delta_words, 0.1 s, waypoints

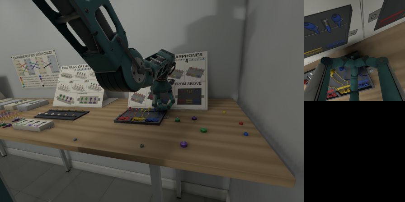R 29 239 613, 0 100 1, 29 1 -96, 0, tips 0 -7 136, 8 4 137, -7 4 137. Base. Camera 255, -3 30 95, 100 10 0

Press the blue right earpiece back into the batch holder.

R right 1 up 4 near 1 tipaway 0 open 1t500503498i494496496m506496496 B500500500
